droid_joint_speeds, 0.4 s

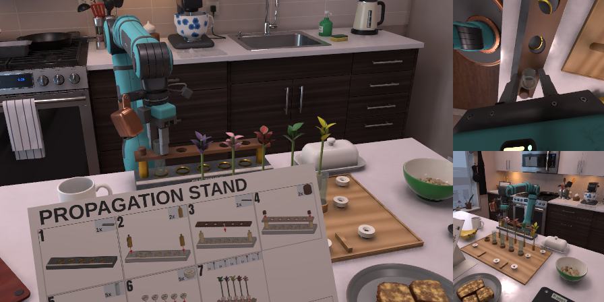R joints -11 -24 115 0 89 69, 407 65 102, 0 0 -100, 85 53 0, 40. Camera 1488 79 582, -90 14 -42, 15 99 -1

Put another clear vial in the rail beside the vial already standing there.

[-0.01, 0.01, -0.10, 0.00, 0.09, 0.01, 0.63]
